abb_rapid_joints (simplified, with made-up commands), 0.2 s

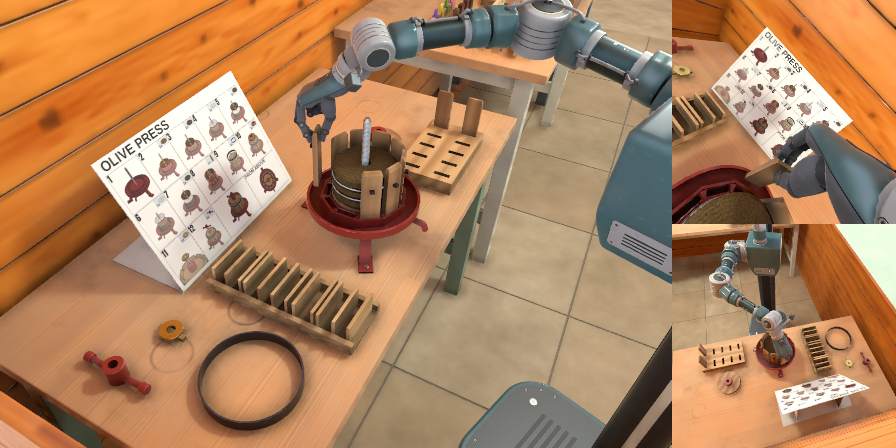R joints 99 1 -99 62 84 -54 31, 653 186 228, 0 0 -100, 81 58 0, 6, tips 15 37 125, 24 58 126, 6 58 125, -10 42 56, -22 42 51. Torso joints 629. Base. Camera -67 821 838, 54 -52 -67, -69 -73 1
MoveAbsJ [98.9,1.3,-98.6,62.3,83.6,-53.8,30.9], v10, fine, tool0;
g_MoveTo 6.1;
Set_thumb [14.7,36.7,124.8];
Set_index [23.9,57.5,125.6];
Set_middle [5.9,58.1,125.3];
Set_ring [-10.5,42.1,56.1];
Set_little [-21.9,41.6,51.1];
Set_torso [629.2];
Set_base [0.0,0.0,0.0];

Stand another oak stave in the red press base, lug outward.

MoveAbsJ [98.8,1.2,-98.5,62.4,83.8,-53.9,30.6], v20, fine, tool0;
g_MoveTo 0.0;
Set_thumb [16.7,52.8,119.5];
Set_index [22.3,49.2,122.7];
Set_middle [6.3,50.7,121.5];
Set_ring [-10.7,42.3,55.9];
Set_little [-21.2,40.8,51.9];
Set_base [0.0,-0.1,0.0];
